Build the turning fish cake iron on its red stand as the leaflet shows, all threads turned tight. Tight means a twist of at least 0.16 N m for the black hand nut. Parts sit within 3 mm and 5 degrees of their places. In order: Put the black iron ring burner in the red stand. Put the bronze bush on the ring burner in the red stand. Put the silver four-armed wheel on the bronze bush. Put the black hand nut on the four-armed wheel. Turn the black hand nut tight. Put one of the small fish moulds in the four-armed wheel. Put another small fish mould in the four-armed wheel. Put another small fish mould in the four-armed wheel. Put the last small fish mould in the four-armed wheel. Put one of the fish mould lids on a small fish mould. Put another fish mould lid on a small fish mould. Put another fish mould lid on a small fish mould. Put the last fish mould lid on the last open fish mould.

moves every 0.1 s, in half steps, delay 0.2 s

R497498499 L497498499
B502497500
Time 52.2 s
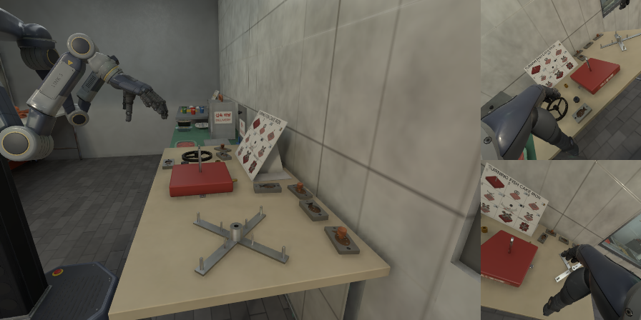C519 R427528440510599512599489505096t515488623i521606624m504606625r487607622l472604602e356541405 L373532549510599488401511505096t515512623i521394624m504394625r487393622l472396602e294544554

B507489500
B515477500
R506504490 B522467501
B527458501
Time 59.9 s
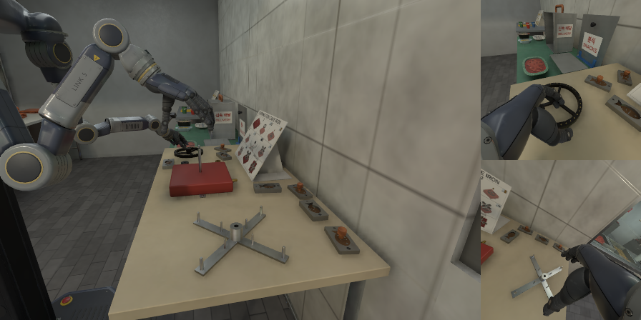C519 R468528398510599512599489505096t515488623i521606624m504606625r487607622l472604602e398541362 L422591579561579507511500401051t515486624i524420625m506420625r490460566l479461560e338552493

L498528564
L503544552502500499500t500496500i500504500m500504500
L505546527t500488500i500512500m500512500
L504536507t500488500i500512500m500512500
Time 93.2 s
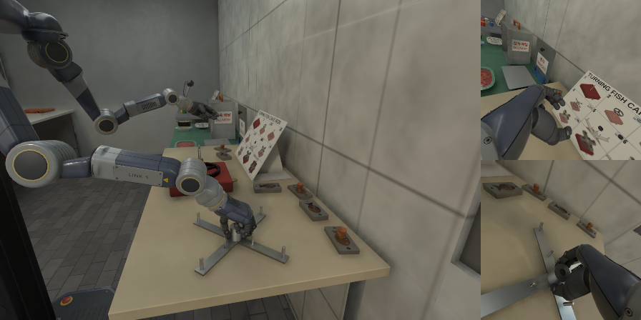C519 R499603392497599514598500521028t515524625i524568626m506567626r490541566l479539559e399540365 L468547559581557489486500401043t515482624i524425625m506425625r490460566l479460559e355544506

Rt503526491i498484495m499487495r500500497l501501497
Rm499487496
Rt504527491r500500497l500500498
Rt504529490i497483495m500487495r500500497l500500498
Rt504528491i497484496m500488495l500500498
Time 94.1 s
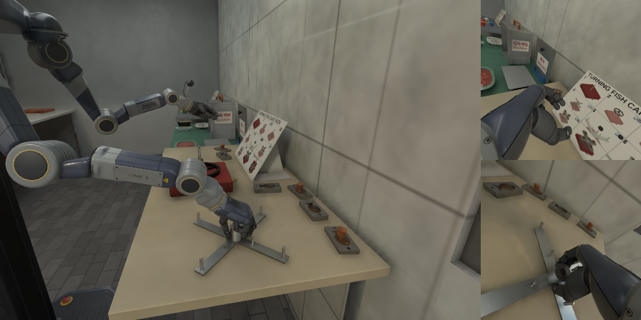C519 R499603392497599513598500521026t514525624i524567626m506566625r490541558l479540553e399540365 L468547559581557489486500401043t515482624i524425625m506425625r490460566l479460559e355544506

hold
Rr500502499
R497494499
R497484499
R498470504500498500500
R494448517499496498500
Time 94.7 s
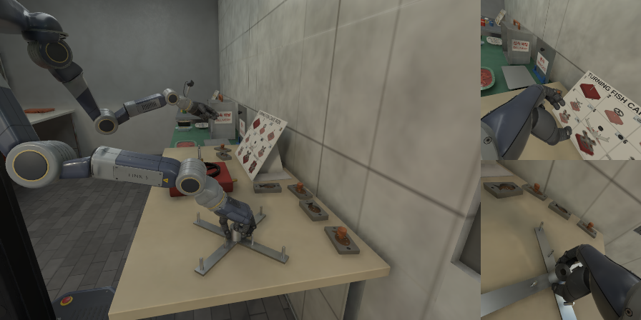C519 R499603392497599513598500521025t514526624i524567626m505566625r490543556l478542551e399541365 L468547559581558489486500401043t515482624i524425625m506425625r490460566l479460559e355544506

R487432533499492498500
R476422554500488500500e500500500
R472420566502484499500
R473422572502482499500
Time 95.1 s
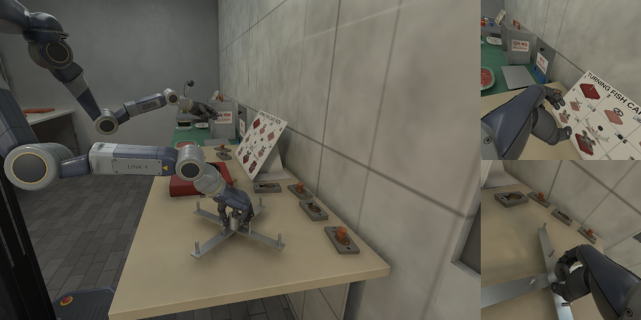C519 R497594397496599512597500526025t516526624i524567626m505565625r490543556l478542551e398542365 L468547559581558489486500401043t515482624i524425625m506425625r490460566l479460559e355544506

R471428573500482500500
R469426574500482500500
R468426575500482500500
R468428575502482499500t504536485i497479493
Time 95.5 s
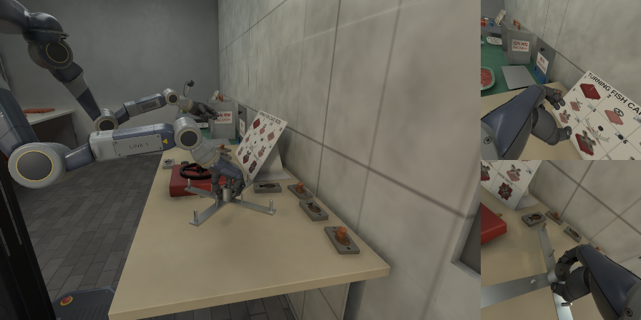C519 R491580413495599512592500538025t516526624i524567626m505565625r490543556l478542551e398542366 L468547559581558489486500401043t515482624i524425625m506425625r490460566l479460559e355544506

R468432575502480499500
R467434578500480500500
R466438580500480500500
R463446582500480500500
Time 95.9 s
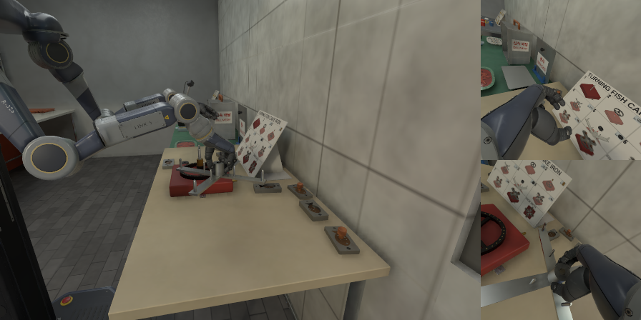C519 R484566430494599511586500551025t516526624i523568626m505565625r490543556l478542551e401540370 L468547559581558489486500401043t515482624i524425625m506425625r490460566l479460559e355544506

R461452583500480500500
R460458586500478500500
R461464588502478499500t503536485i498478492e524470537
R462470590502478499500e522470538
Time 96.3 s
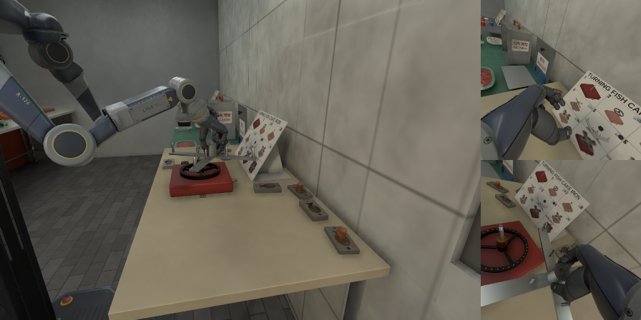C519 R476557449492599509577501564025t516526624i523568626m505565625r490543556l478542551e406535377 L468547559581558489486500401043t515482624i524425625m506425625r490460566l479460559e355544506

R463474587502478499500e519468544
R464478580500480500500
R465482574500482500500
R467484570502482499500
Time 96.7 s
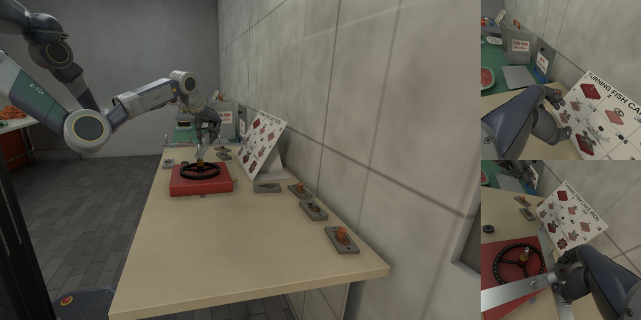C519 R468553469491599507565500576024t514526624i525567626m505565625r490543556l478542551e410529386 L468547559581558489486500401043t515482624i524425625m506425625r490460566l479460559e355544506

R468486568502482499500
R471492564502484499500
R474500555502486499500
R483508531
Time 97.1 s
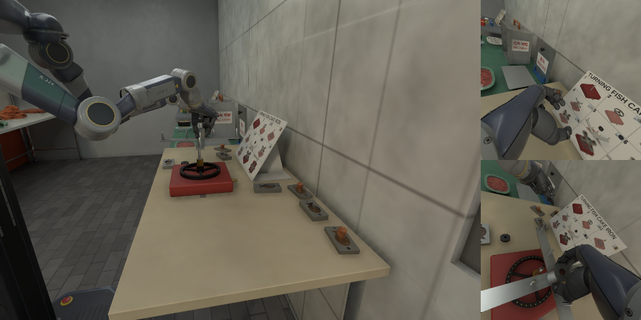C519 R462552485490599506554501584024t514526624i525567626m505565625r490543556l478542551e412523396 L468547559581558489486500401043t515482624i524425625m506425625r490460566l479460559e355544506

R492512510502496499500
R496508498t506535486i495478492
R497500495
R498492497
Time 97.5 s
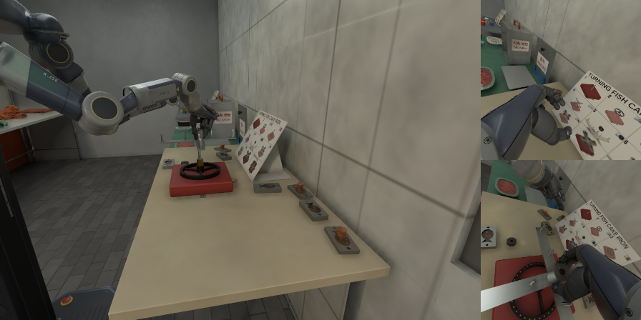C519 R459555492490599505549500587024t514527624i525567626m505565625r490543556l478542551e411521401 L468547559581558489486500401043t515482624i524425625m506425625r490460566l479460559e355544506

hold
hold
Rm501487494
hold
